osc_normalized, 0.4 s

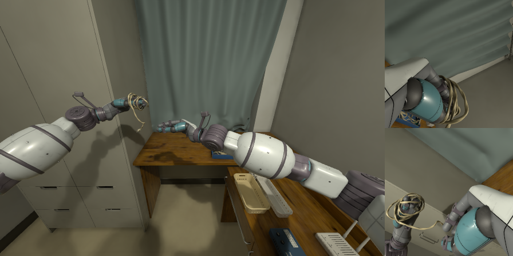R 720 142 539, -9 99 -6, 99 9 -8, 10, tips 21 44 153, 30 73 154, 6 74 154. L 788 241 648, -9 -99 14, -100 9 -1, 0, tips 21 -53 153, 30 -65 156, 6 -56 152. Base. Head 0 23. Camera 179 0 770, 92 0 -39, 0 -100 0

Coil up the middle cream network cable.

[-0.122, 0.220, 0.106, -0.083, -0.080, -0.281, 0.80, 0.000, 0.000, 0.000, 0.000, 0.000, 0.000, 0.000, 0.000, 0.000, 0.000, 0.000, 0.000, 0.000, 0.000, 0.000, 1.00, 0.000, 0.000, 0.000, 0.000, 0.000, 0.000, 0.000, 0.000, 0.000, 0.000, 0.000, 0.000, 0.000, 0.000]
